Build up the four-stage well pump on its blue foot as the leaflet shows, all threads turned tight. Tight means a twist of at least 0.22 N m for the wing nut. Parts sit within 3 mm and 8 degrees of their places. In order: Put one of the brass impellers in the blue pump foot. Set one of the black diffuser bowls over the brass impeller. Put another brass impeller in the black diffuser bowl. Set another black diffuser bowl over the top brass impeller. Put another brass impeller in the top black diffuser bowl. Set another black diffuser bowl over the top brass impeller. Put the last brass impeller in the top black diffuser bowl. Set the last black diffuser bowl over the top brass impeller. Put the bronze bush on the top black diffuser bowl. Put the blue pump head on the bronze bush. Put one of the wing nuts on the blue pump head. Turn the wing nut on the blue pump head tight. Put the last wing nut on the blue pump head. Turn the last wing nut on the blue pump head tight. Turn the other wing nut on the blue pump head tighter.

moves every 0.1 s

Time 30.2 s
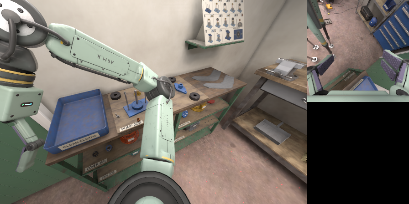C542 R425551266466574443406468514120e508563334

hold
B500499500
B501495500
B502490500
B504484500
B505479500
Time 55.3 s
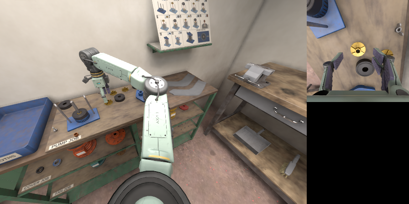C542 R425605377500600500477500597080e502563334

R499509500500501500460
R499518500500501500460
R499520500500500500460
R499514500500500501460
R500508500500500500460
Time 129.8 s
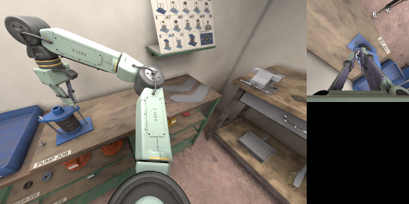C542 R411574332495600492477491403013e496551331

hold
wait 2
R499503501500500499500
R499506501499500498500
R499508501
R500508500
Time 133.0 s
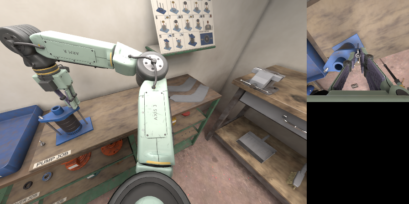C542 R411579332499600501600501497013e499539326

R501502500499562500500e499501501
R501502500499563500500
R501502500499560500500e500495498
R501502500500550499500e499501500
R501501500500536499500
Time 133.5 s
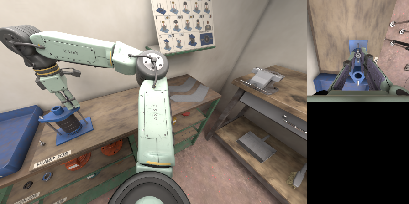C542 R411579332500600501548501412013e499538325

R500501500499519500500
hold
hold
R500498500500491499529
R500493500500478499500
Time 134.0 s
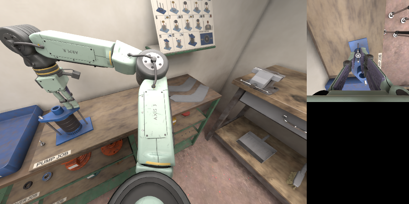C542 R411579332500600500537500407014e499537325

R500488499500461500500
R500488499500448500500e494514507
R501491499500439500500
R501495500500439499500
R501497499500437499500
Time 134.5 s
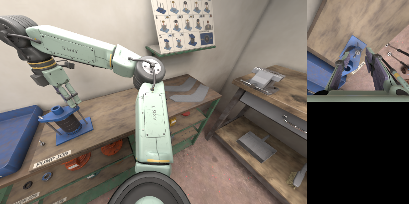C542 R411574332500600501596500471042e496543328

R500499499500437499500e497507503
R500501500500438500500
R501500500500438500500e501500500
R501500500500439500500e501499500
R501500500500438500500e502496499
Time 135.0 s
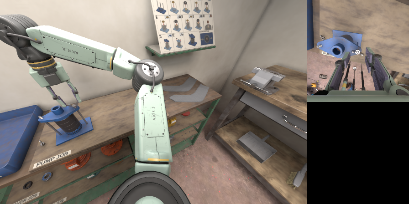C542 R411573332500600501568500574042e495546329

R501500500500439500500e501499500
R501500501500438499500e500502500
R501500501500437499500e500500500
R500500501500438500500e500500500
R500500500500437500500e501497499
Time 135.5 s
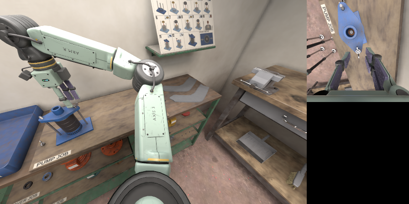C542 R412574332500600501465500594042e495546329

R500500500500438500500
R500500501500439500500e500499500
R499500501500438500500
R499499501500438499500e499497499
R499500500500437499500e498500500
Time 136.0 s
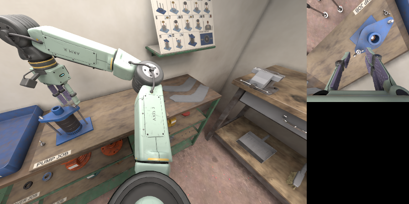C542 R411574332500600500401500510042e495546329

R499502501500438500500e501498499
R499505500500439500500e500503501
R500508500500439500500e501503501
R499511499500440500500e502504502
R500511500500450500500e501506503
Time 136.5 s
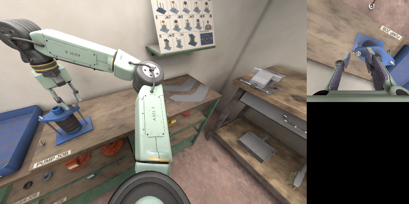C542 R411576332500600500446500416042e496547330

R500509500500465500500
R500505500500481500500
hold
R500500500
hold
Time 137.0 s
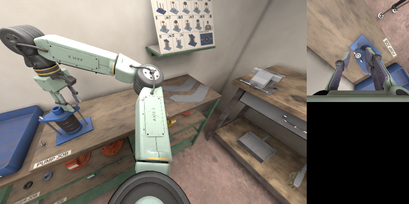C542 R411579332500600500476500403042e496550331

R500500500500501500460
R500500500500502500460
R500500500500505500460
R500500501500513500462
R500500500500522500500
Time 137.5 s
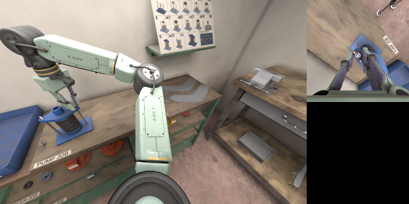C542 R411579332500600500464500407020e496550330

R501500501500539500500
R502500502500553500500
R502500501500560500500
R502500501500563500500
R502500501500563500500e506478489
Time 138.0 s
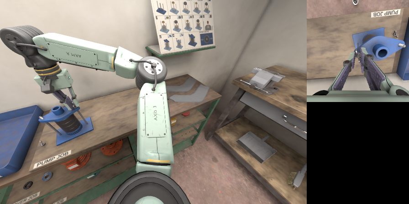C542 R411579332500600500403500477013e498543328

R502500500500562500500e503488494
R502500500500561499500e502494497
R502500500500563499500e500500500
R502500500500562500500e501498499
R502500500500561500500e500502501
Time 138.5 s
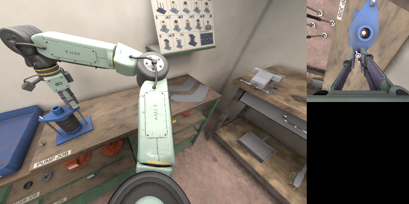C542 R411579332500600500435500576013e499539326

R502500500500562500500e501498499
R502500500500562500500e500501501
R502500499500563499500e499501501
R501500499500562499500e499502501
R501500499500562500500e500499499
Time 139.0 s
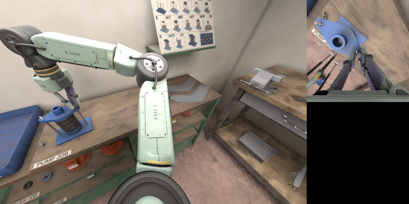C542 R411579332500600500538500592013e499540326

R501499499500562500500e500498499
R501499500500562499500e499498499
R501499500500561499500e499499499
R501499500500562500500e499502501
R501499500500562500500e500499500
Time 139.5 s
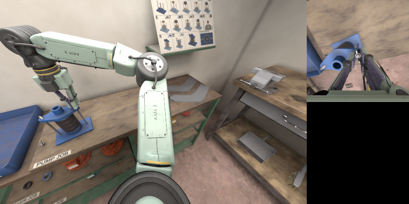C542 R411579332500600500600500508013e499540326

R501500500500562500500e499500500
R501500500500562500500e499498499
R501500500500563500500e499503501
R501500500500560500500
R501499500499549500500e501493497
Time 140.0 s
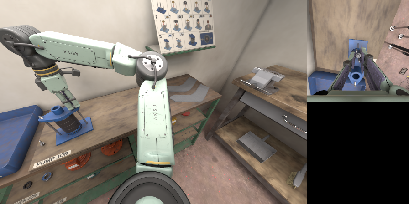C542 R411579332500600501555501416013e499539326

R501499500500536500500
R501499500500520500500
hold
hold
hold
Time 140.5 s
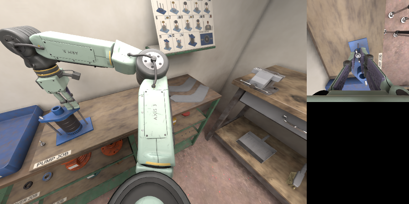C542 R411580332500600501533501406013e499537324

R500496500500491500529
R500491500500478500500
R501486499500461500500
R501488499500447499500
R500492499500439499500e492517508
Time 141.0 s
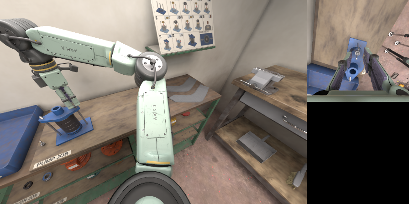C542 R411575332500600500581500441037e498539326

R500495499500437500500e492519509
R500498499500437500500e493519508
R500499500500437500500
R500500500500438499500e498504501
R501500500500438499500e501498499
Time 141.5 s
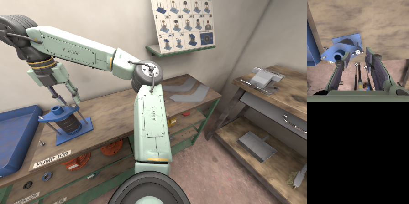C542 R411573332500600500589500546042e495546329

R501500500500438500500e503494498
R501500500500437500500
R501500500500438500500e501500500
R501501500500438500500
R501500501500439500500e502497499
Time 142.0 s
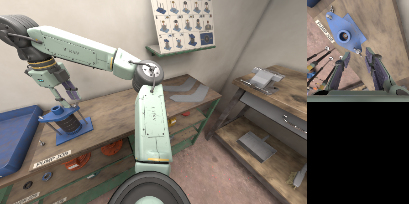C542 R412574332500600500509500600042e495546329

R500500501500437499500
R500499501500438499500e500497499
R500500501500438500500e500500500
R500500501500438500500e502496498
R500500501500437500500e500500500
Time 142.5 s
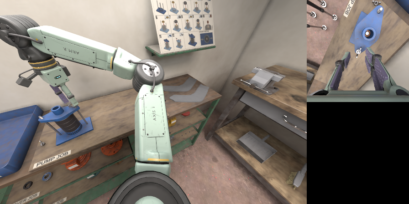C542 R412574332500600500409500542042e496546329

R499500501500438500500e499500500
R499501500500438500500e499502501
R499502500500439499500e498503501
R499504500500437499500e500501500
R499508500500438500500e499507503
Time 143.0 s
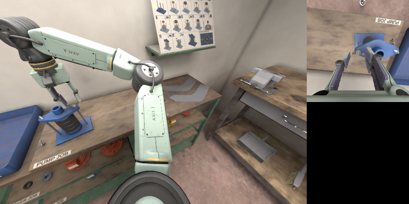C542 R411575333500600500422501438042e495546329

R500511500500440500500e500513505
R500511500500451500500e502506503
R499510500500465500500e503499500
R500505499500481500500
R500502500
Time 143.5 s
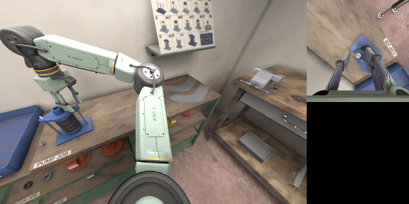C542 R411579332500600500476500403042e496549330

hold
hold
R500500500500502500460
R500500500500505500460
R500500500500513500460
